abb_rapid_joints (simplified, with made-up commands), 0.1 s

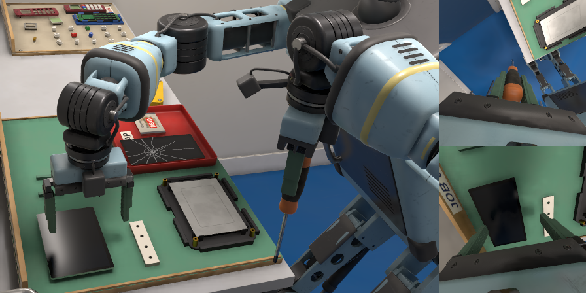R joints 115 -5 -89 46 -93 90 -40, 608 25 65, -2 -1 -100, -100 -3 2, 110. L joints 143 55 -86 128 117 -100 36, 361 219 248, 0 -1 -100, -64 -77 1, 29. Torso joints 386. Base. Camera 758 813 708, -36 -78 -52, -93 35 13
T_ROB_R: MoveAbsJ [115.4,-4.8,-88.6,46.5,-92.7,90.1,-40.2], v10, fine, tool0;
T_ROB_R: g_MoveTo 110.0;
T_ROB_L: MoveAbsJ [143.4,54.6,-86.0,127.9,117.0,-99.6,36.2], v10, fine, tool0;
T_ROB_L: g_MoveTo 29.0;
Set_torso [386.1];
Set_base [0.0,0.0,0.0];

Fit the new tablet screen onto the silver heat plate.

T_ROB_R: MoveAbsJ [115.6,-11.8,-88.4,30.4,-92.4,90.2,-49.2], v800, fine, tool0;
T_ROB_L: MoveAbsJ [143.4,54.7,-86.0,127.9,117.0,-99.6,36.2], v10, fine, tool0;
T_ROB_L: g_MoveTo 0.1;
Set_base [0.2,0.1,0.0];
